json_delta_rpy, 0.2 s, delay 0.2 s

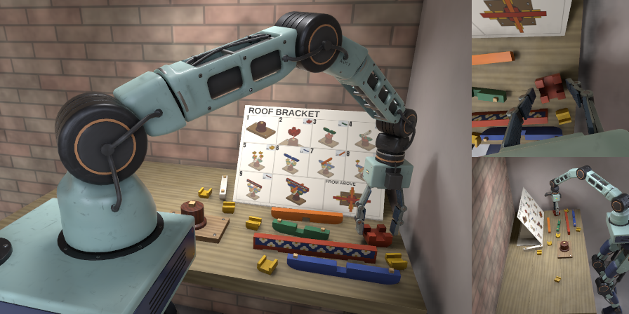R 480 -457 47, 0 1 -100, 22 -97 -1, 77. Base. Camera -363 -284 524, 91 22 -35, 24 -97 0

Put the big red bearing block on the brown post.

{"arm": {"position": {"x": -0.1, "y": 0.2, "z": -4.2}}}
